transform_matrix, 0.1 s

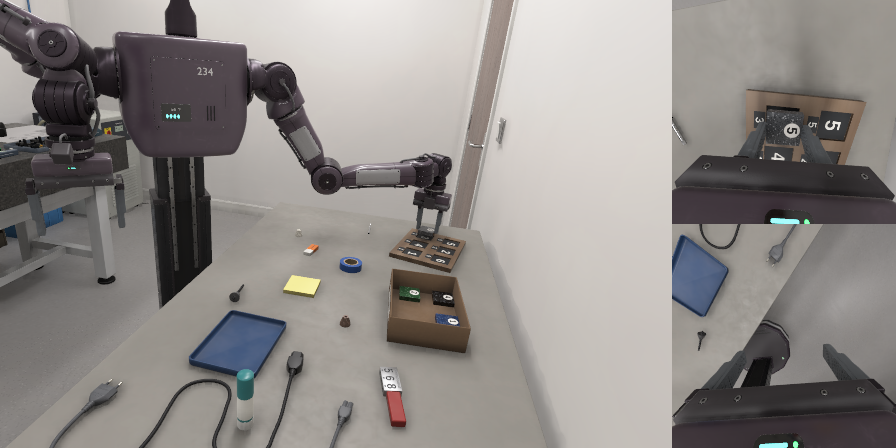R 376 -234 229, 0 0 -100, 0 -100 0, 110. L 218 717 47, 0 1 -100, 81 59 0, 49. Base. Camera 1181 -187 530, -81 47 -36, 47 88 8
right matrix: 1.000 -0.001 -0.002 0.376 -0.001 -1.000 -0.001 -0.234 -0.002 0.001 -1.000 0.229; gripper: 0.110
left matrix: -0.593 0.805 -0.003 0.218 0.805 0.593 0.006 0.717 0.007 0.002 -1.000 0.047; gripper: 0.049
base: 0.000 0.000 0.000

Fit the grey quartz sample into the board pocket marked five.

right matrix: 1.000 -0.001 -0.002 0.376 -0.001 -1.000 0.000 -0.235 -0.002 0.000 -1.000 0.229
left matrix: -0.588 0.809 -0.003 0.246 0.809 0.588 0.005 0.741 0.006 0.001 -1.000 0.057; gripper: 0.039
